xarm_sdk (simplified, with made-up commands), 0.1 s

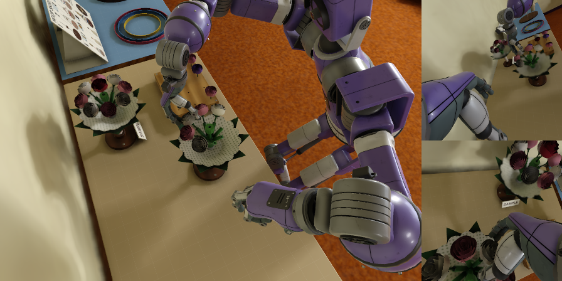R 512 42 248, -51 33 -80, 68 -41 -61, 67, tips 15 6 124, 24 87 125, 7 88 125, -10 40 65. L 395 435 423, 0 0 -100, -77 64 0, 80, tips 15 1 124, 24 -94 125, 6 -94 125, -10 -40 66. Base. Camera 531 625 984, -9 -55 -83, -99 15 0
right.set_servo_cartesian([512.0, 42.0, 247.5, -142.8, -1.2, 58.3])
right.set_gripper_position(589)
right.move_thumb(14.6, 5.8, 124.3)
right.move_index(23.6, 87.0, 125.3)
right.move_middle(6.6, 87.6, 125.0)
right.move_ring(-9.9, 40.4, 65.4)
left.set_servo_cartesian([395.2, 435.4, 422.7, 180.0, 0.2, -129.7])
left.set_gripper_position(707)
left.move_thumb(15.1, 0.7, 124.2)
left.move_index(23.5, -94.1, 125.4)
left.move_middle(6.1, -94.3, 125.4)
left.move_ring(-9.8, -40.1, 65.8)
base.move(0.0, 0.0, 0.0)

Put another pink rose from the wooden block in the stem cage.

right.set_servo_cartesian([513.5, 41.3, 249.6, -142.8, -1.2, 58.3])
right.set_gripper_position(591)
right.move_thumb(14.7, 6.3, 124.2)
right.move_index(23.6, 87.2, 125.3)
right.move_middle(6.5, 87.9, 124.8)
right.move_ring(-9.9, 40.7, 66.0)
left.move_thumb(15.3, 0.8, 124.2)
left.move_index(23.3, -93.5, 125.6)
left.move_middle(6.1, -94.5, 125.4)
left.move_ring(-9.8, -40.1, 65.9)
base.move(-0.1, -0.2, 0.0)
